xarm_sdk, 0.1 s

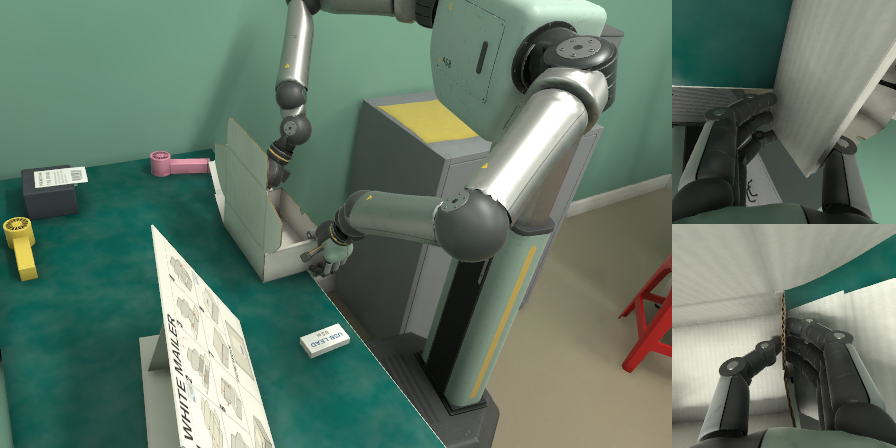R 515 -216 851, 53 7 -85, 14 -99 0, 0, tips 0 -8 144, 23 9 146, 0 8 146, -23 7 146. L 386 -15 829, 10 -54 -84, 34 -77 54, 16, tips 0 13 143, 23 -17 146, 0 -20 146, -23 -9 143. Base. Camera 771 907 1622, -34 -75 -57, -93 34 12
right.set_servo_cartesian([514.6, -216.1, 850.7, 179.7, -32.0, 8.1])
right.set_gripper_position(0)
right.move_thumb(0.0, -7.7, 144.1)
right.move_index(23.0, 9.2, 145.9)
right.move_middle(0.0, 7.8, 146.2)
right.move_ring(-23.0, 6.6, 146.4)
left.set_servo_cartesian([386.0, -14.9, 829.0, 147.4, 6.0, 19.6])
left.set_gripper_position(108)
left.move_thumb(0.0, 13.3, 142.8)
left.move_index(23.0, -16.6, 145.7)
left.move_middle(0.0, -20.5, 145.6)
left.move_ring(-23.0, -9.2, 143.2)
base.move(0.0, 0.0, 0.0)

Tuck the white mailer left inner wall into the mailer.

right.set_servo_cartesian([513.3, -217.1, 846.0, 179.6, -31.4, 8.3])
right.move_thumb(0.0, 6.1, 137.6)
right.move_index(23.0, 2.5, 143.7)
right.move_middle(0.0, -0.3, 143.2)
right.move_ring(-23.0, -2.7, 142.4)
left.set_servo_cartesian([385.1, -16.5, 827.0, 146.7, 6.7, 19.5])
left.set_gripper_position(119)
left.move_thumb(0.0, 14.8, 142.8)
left.move_index(23.0, -16.7, 145.5)
left.move_middle(0.0, -21.4, 145.6)
left.move_ring(-23.0, -10.7, 143.2)
base.move(-0.1, 0.1, 0.0)
